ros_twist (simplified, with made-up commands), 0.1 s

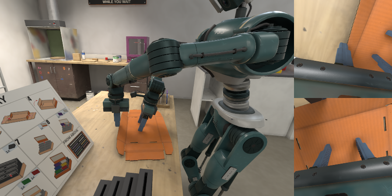R 430 72 17, 33 4 -94, 12 -99 0, 64. L 536 103 36, 1 0 -100, -99 -12 -1, 0. Base. Camera 372 702 399, 4 -93 -36, -100 -5 2

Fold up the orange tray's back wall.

right_twist: {linear: {x: 0.000, y: 0.000, z: 0.000}, angular: {x: 0.00, y: 0.00, z: 0.00}}
right_gripper: {position: 0.064}
left_twist: {linear: {x: -0.049, y: -0.005, z: 0.022}, angular: {x: -0.03, y: 0.51, z: 0.03}}
left_gripper: {position: 0.000}
cmd_vel: {linear: {x: 0.000, y: 0.000}, angular: {z: 0.00}}
